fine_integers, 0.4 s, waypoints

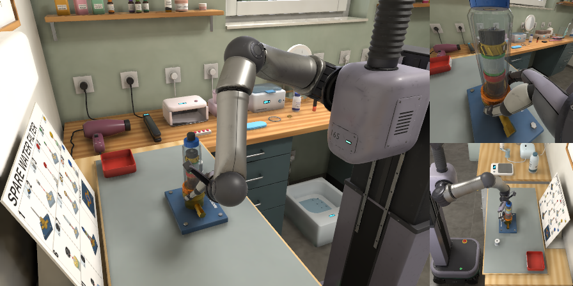R 460 -123 71, 49 -56 -67, -75 -66 0, 54, tips 13 5 105, 20 71 106, 5 72 106, -8 34 55. Base. Camera 652 501 533, -33 -83 -45, -93 37 -1
45974,-12345,7060,23695,-10708,10568,5369,1302,515,10497,2014,7100,10555,490,7189,10556,-824,3391,5549,0,0,0

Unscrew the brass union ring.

45962,-12579,7220,28182,-1823,12608,3653,1390,2679,10300,1910,6247,10451,490,6186,10352,-824,3392,5223,-11,-14,0
